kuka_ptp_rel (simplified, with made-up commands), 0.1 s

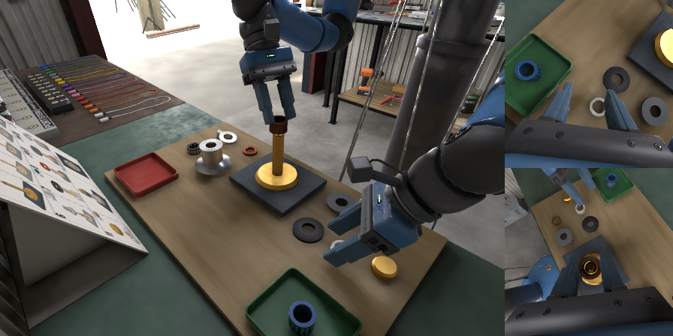R joints -1 7 109 33 -100 121, 505 -89 186, 19 54 -82, 94 -34 0, 35. L joints 2 15 77 32 -77 114, 592 123 70, 28 -50 -82, -87 -49 0, 53. Torso joints 806. Base. Camera 886 257 441, -53 -60 -60, -73 68 -3

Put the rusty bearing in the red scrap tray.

R: PTP_REL {A1 1.05, A2 0.80, A3 0.21, A4 0.02, A5 -0.67, A6 0.70}
R: GRIP(26.1)
L: PTP_REL {A1 -0.19, A2 0.51, A3 -0.39, A4 -0.75, A5 1.18, A6 2.45}
